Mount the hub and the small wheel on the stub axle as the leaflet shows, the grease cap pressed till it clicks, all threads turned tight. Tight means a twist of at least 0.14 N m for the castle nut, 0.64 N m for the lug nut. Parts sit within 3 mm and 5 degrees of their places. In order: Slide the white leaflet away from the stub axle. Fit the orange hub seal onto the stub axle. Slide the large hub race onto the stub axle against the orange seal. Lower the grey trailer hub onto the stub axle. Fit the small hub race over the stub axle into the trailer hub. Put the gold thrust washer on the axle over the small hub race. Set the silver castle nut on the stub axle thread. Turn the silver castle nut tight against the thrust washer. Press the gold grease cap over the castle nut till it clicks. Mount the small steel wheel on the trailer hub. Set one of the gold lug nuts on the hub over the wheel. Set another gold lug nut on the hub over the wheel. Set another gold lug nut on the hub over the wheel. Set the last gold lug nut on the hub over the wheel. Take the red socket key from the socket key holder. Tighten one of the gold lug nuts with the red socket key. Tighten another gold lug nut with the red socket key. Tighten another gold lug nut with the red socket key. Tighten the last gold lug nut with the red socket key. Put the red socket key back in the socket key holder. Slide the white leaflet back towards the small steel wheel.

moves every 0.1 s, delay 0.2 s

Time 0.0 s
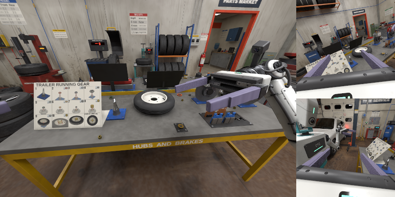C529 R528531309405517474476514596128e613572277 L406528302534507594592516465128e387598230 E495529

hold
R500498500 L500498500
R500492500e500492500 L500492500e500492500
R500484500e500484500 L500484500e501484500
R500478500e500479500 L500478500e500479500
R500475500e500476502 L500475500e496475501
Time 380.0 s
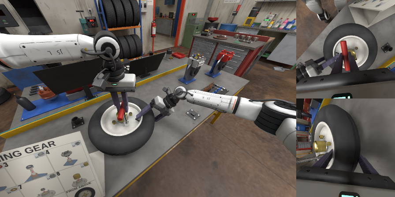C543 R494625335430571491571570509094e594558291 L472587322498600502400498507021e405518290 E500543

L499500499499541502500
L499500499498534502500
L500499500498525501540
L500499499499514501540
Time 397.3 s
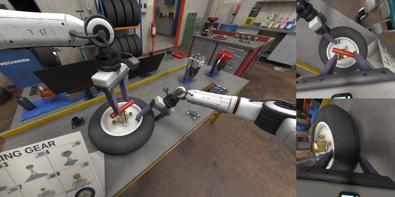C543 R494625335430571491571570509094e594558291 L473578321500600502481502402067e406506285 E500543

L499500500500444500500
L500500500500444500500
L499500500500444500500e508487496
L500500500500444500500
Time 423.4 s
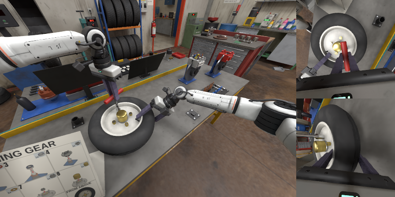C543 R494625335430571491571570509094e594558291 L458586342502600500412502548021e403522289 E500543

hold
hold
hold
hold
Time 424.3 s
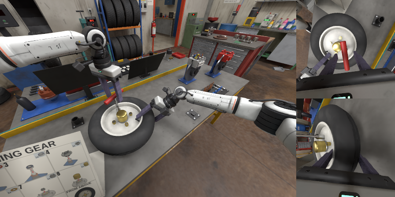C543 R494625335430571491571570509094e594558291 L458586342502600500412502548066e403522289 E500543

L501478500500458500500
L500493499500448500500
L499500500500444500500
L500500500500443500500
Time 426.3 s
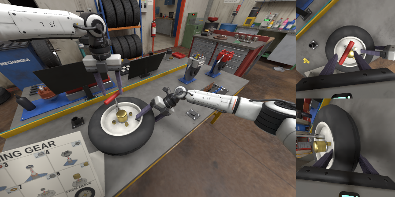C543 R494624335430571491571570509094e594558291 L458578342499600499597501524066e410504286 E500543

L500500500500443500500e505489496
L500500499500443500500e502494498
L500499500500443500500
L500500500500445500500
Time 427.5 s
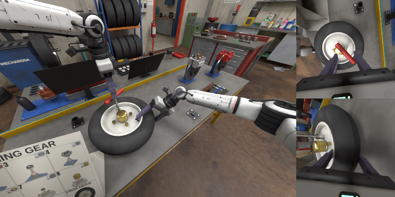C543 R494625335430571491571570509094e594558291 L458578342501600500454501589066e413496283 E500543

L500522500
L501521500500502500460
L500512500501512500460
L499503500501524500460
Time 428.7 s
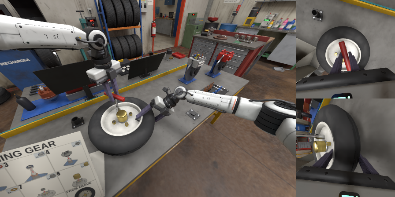C543 R494625335430571491571570509094e594558291 L458587342502600501562498578022e408506286 E500543

L500499500501553500500
L500499500501553500500
L500499500501553499500
L500499501501553499500
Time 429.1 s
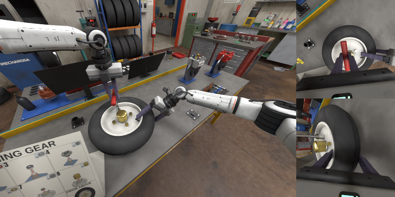C543 R494625335430571491571570509094e594558291 L458587342501600500600499509021e407510287 E500543

L500499501501553499500e499504501
L501499501501552499500
L501499500502552499500
L501499500502553499500
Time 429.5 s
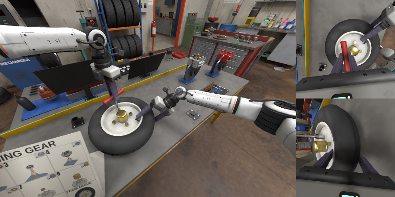C543 R494625335430571491571570509094e594558291 L458587342502600498575498434021e406513288 E500543

L501499500501553499500
L501499501501553499500
L501499500501553499500e499504501
L501499500501553499500
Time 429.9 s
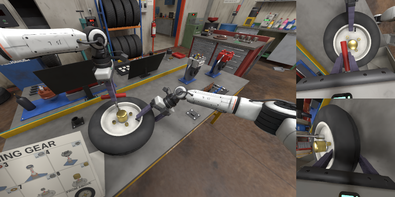C543 R494625335430571491571570509094e594558291 L458586342501600498495499400021e405517289 E500543

L501499500500553499500
L501500500500553499500
L501500500500553499500e499503500
L501500500500553499500
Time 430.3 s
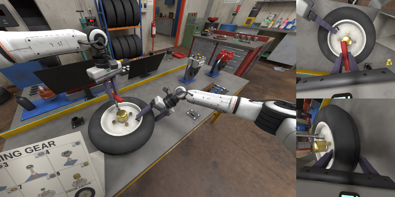C543 R494625335430571491571570509094e594558291 L458586342500600499431499428021e405518289 E500543

L501499500501553499500
L501499500501550499500
L500499500500540498500
L500499500500527499540
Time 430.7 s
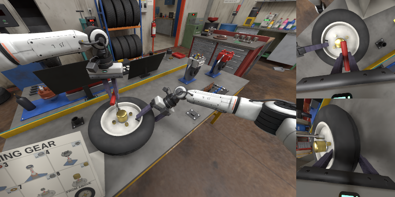C543 R494624335430571491571570509094e594558291 L458586342499600499400499510021e405521290 E500543

L501499500500515499540
L501499500500506499540
L501499500500502499540
L500500500500500500533
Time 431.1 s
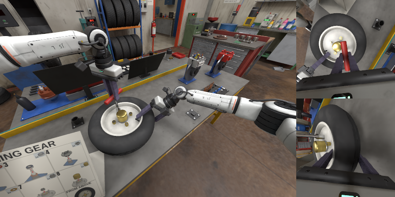C543 R494624335430571491571570509094e594558291 L458586342499600499410500543021e404522290 E500543

L499501500
hold
hold
hold
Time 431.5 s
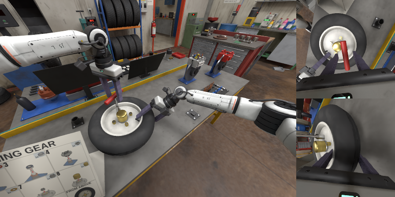C543 R494625335430571491571570509094e594558291 L458586342500600499411500545061e404522290 E500543

hold
hold
L499484500500487500500e500489497
L499471499500471500500e502482496
L500478499500458499500e502485497
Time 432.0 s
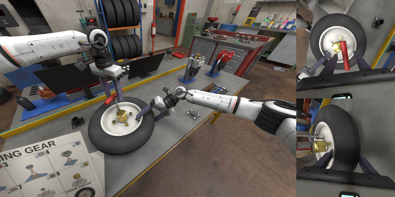C543 R494625335430571491571570509094e594558291 L458586342500600499409500542067e404522290 E500543

L501494500500448500500
L500500501500444500500
L501500500500444500500
L500500500500443500500
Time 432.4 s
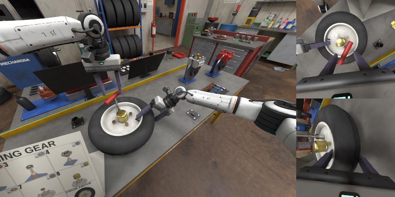C543 R494625335430571491571570509094e594558291 L458578342500600500403500475067e405516289 E500543

L500500500500443500500e500493497
L500500500500443500500
L500500500500443500500
L500500500500444500500
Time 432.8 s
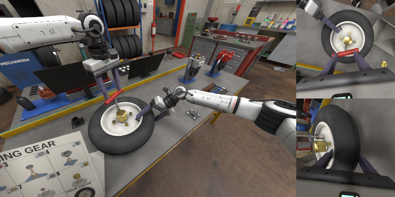C543 R494624335430571491571570509094e594558291 L458578342500600500466500406067e405513288 E500543

L500500500500444500500e501491497
L500500500501443500500
L500500500501443500500
L500500500500443499500
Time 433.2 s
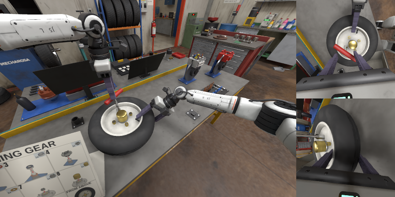C543 R494625335430571491571570509094e594558291 L458578342500600501550501413067e406510287 E500543

L500500500500443499500e504490497
L499500500500444500500
L500499500500444500500
L500500500500443500500
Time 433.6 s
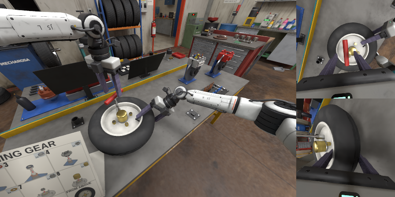C543 R494624335430571491571570509094e594558291 L458578342500600501596500472067e407507286 E500543

L500500500500443500500
L500500500500443500500e507489498
L500500500500444500500
L500500500500444500500
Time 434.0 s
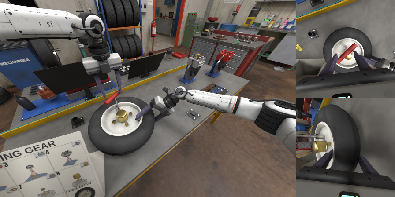C543 R494624335430571491571570509094e594558291 L458578342500600500577500564067e410502285 E500543

L500500500500443500500
L500499500500443500500e503496499
L500500500500445500500
L500501500500456500500
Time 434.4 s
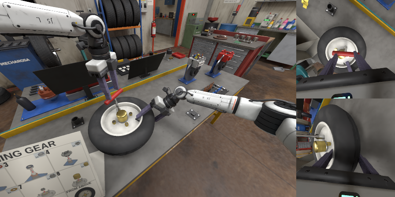C543 R494625335430571491571570509094e594558291 L458578342500600500512500599067e411499284 E500543

L500500500500469500500
L500499500500484500500
L500500500499495500500
hold
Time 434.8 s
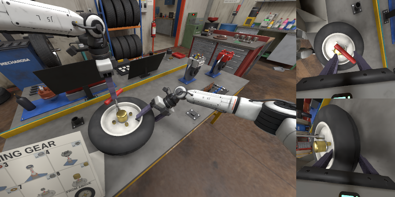C543 R494625335430571491571570509094e594558291 L458578342500600500455500589067e413497283 E500543

hold
L501508499501500500500
L501516499
L500521500
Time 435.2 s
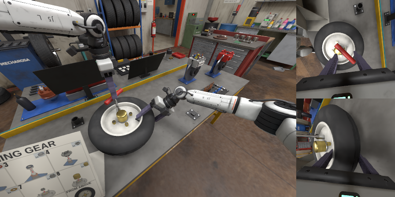C543 R494625335430571491571570509094e594558291 L458579342500600499453501588067e413497284 E500543

L500521500501502500460
L500513500501512499460
L500503500500524499460
L500499500500537500500
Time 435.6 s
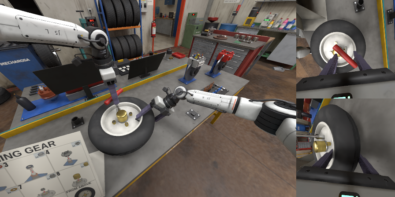C543 R494625335430571491571570509094e594558291 L458587341500600500456499590067e412500285 E500543

L500499500500547500460
L500499500499551500462
L500499500500552500500
L500498500500552499500
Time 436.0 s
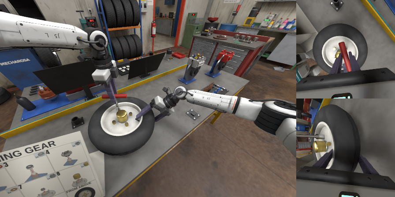C543 R494625335430571491571570509094e594558291 L458587342501600500515500599027e410503286 E500543

L500498500500552499500
L501498500500552499500e498506502
L501498500500552499500
L501498499500552499500
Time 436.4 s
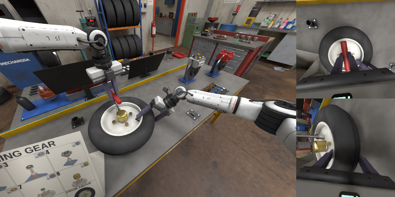C543 R494625335430571491571570509094e594558291 L458587342501600499587500550021e408509287 E500543

L501499499500552499500
L501499499499552499500
L500499499499552499500e499506502
L500499499499552499500
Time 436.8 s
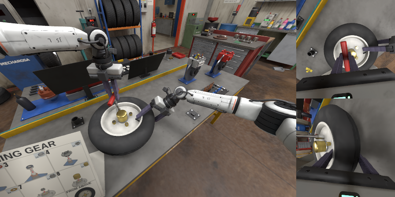C543 R494625335430571491571570509094e594558291 L458587342500600499599500483021e407511288 E500543

L500499499499549499500
L500499499499537499500
L500499499499524499500
L501499499499518499500
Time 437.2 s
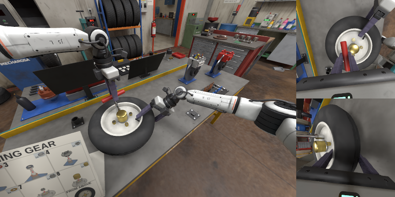C543 R494625335430571491571570509094e594558291 L458587342499600498557499418021e406515289 E500543

L501499499499517499500
L501499499499517499500
L501499499499519499500e501499500
L500499499499532499500
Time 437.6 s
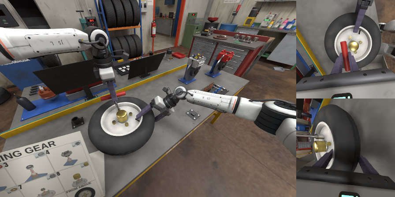C543 R494625335430571491571570509094e594558291 L458586342499600499535499406021e406515289 E500543

L500499499499545499500
L500500499499551499500
L501499499499549500500
L501499499499537500500
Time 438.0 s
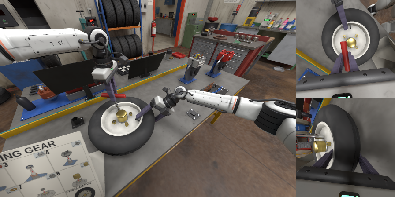C543 R494624335430571491571570509094e594558291 L458586342499600499481499402021e406516289 E500543

L500499500499524500500
L500500500499518499500e500499500
L500500499499517499500
L500499499499517500500
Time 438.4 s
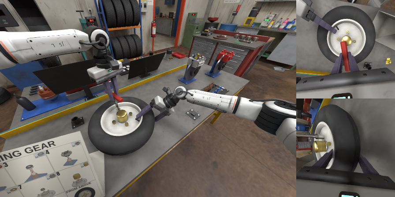C543 R494624335430571491571570509094e594558291 L458586342498600499436498424021e405518290 E500543

L501499499499520500500
L500499499499532499500
L500500499499542499500
L500500499499538499500
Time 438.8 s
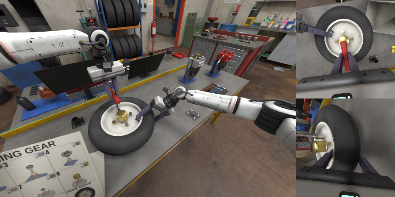C543 R494625335430571491571570509094e594558291 L458586342498600500415498447021e405519290 E500543

L501499499499527500500
L501499499499514500500
hold
hold
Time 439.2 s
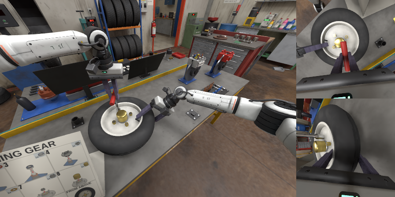C543 R494625335430571491571570509094e594558291 L458587342498600501400498493021e404521290 E500543

L500499500499510500500
L500499500498519500500
L500499500498523500500
L500499499499522500500e501498500
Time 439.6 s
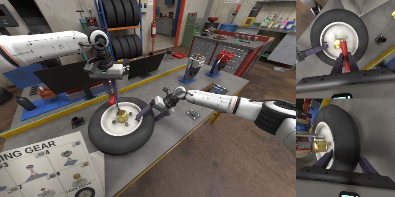C543 R494625335430571491571570509094e594558291 L458587342498600501400498504021e404521290 E500543

L500499499499515500500
hold
hold
L499499500500495500500
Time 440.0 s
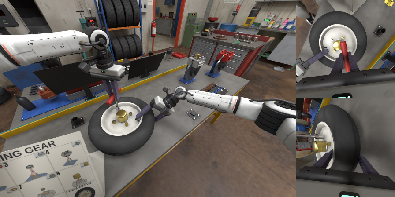C543 R494624335430571491571570508094e594558291 L458586342498600500403498525022e405521290 E500543

L499499500500488500500
L500499500500490499500
hold
L500500500500499500500
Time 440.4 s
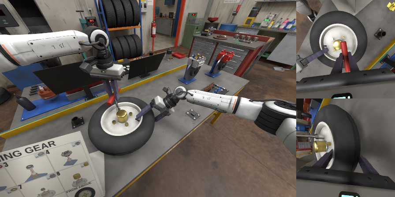C543 R494624335430571491571570508094e594558291 L458586342498600500401498515021e405520290 E500543

hold
L500499500
L500495500
R500500500500500500519 L500490500
L500486500
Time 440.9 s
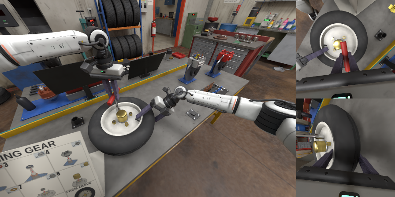C543 R494624335430571491571570508094e594558291 L458586342498600500401499513021e405520290 E500543

L499481500500498500500
L496477500500486500500
L490477500500472500500
L479484500500459500500
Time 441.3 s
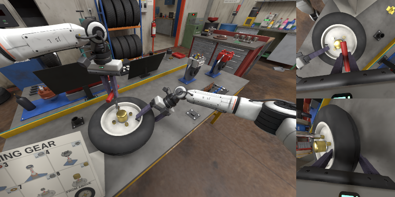C543 R494625335430571491571570508113e594558291 L457579342499600500400499509021e405517289 E500543

L469492499500450500500e484493488
L465497500500447500500e481495486
R501499500 L465498500500446500500e482497487
R504496501 L465499500499446500500e483499487
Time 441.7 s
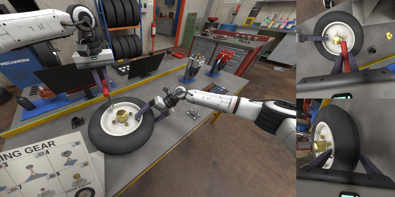C543 R494624335430571491571570508113e594558291 L447573341499600499416499446021e399514284 E500543

R509491501 L465499500500446500500e484499487
R518481502 L465499499500446501500e484499486
R525472503501499500500 L465499499500446501500e486499487
R524464503503497501500 L465499500500446500500e487500488
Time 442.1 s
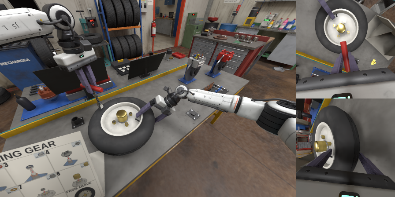C543 R496623335430571491571570508113e596557290 L433573341500600498473498404021e393514280 E500543

R517458500505494502460 L465500500500445500500e488499488
R506457494507490502460 L465500500500446500500
R497461488510487503460 L465501500500446501500
R491473476511486504500 L465504500500446501500
